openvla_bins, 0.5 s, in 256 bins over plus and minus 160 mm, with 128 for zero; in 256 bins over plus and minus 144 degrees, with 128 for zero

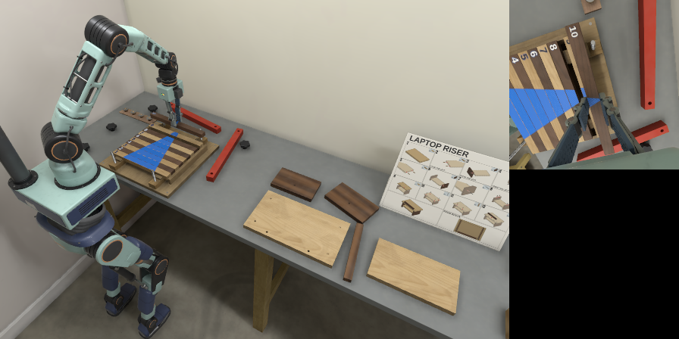R -353 -224 1490, -1 73 68, 51 -58 63, 25. Base. Camera 991, 2 -73 -68

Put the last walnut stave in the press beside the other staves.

125 139 143 128 127 127 28 128 128 128
